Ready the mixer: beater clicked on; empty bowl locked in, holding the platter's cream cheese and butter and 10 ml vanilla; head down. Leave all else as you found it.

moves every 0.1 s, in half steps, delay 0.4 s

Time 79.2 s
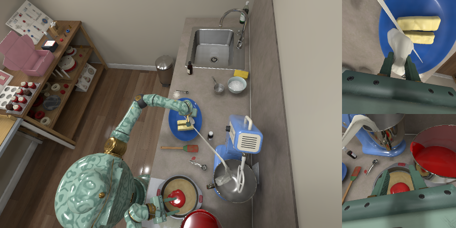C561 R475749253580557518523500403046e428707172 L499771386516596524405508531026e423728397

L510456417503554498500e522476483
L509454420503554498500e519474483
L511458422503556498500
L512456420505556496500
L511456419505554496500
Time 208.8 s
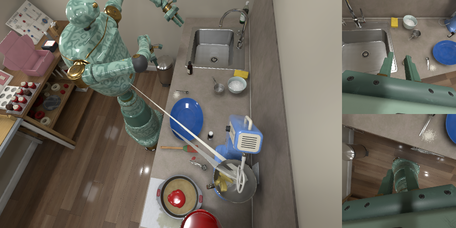C561 R443745491517598505532500405026e438667420 L495710547566564460448501415027e397660603

B512548500
B512545500
B510542500
B509536500
B508530500
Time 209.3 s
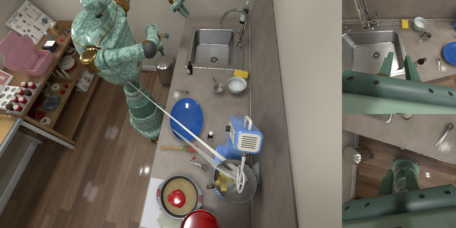C561 R454745516517598505532500405026e449667444 L506710572565564460448500415027e408660628

B506524500
B504516500
B502508500
hold
hold
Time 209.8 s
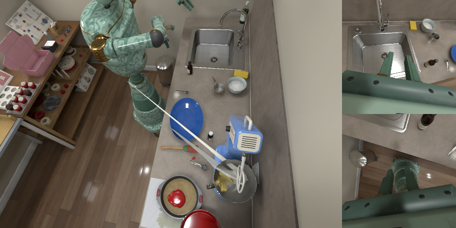C561 R462745533516598505532500405026e457667461 L514710589565564460448500415027e416660645

hold
hold
hold
hold
hold
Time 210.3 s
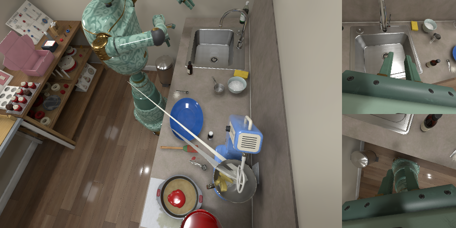C561 R463745534517598505532500405026e458667463 L515710590566564460448501415027e417660646

R501498494500504500500 L497502492499500498508
R519498478501522504500 L486522463495506494500
R536498462501542512500 L474544429492510489508
R545498453501552514500 L466554413487512487500
R546496452501552512500 L464554410487514487508
